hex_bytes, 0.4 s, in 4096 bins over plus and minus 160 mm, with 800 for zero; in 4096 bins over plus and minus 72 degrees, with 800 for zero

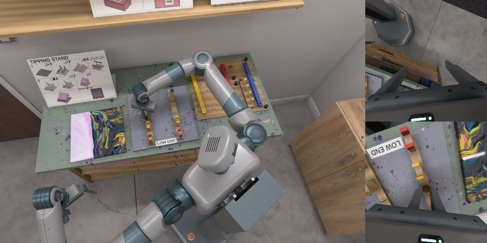R -192 1176 639, 0 100 0, -97 0 24, 25. L -440 1082 153, 7 99 9, -77 11 -63, 128. Base. Camera 1228, 1 89 46, 100 -1 0

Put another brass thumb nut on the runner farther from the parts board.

800800800800800800FFC75A7CC88E8607E2821000800800800
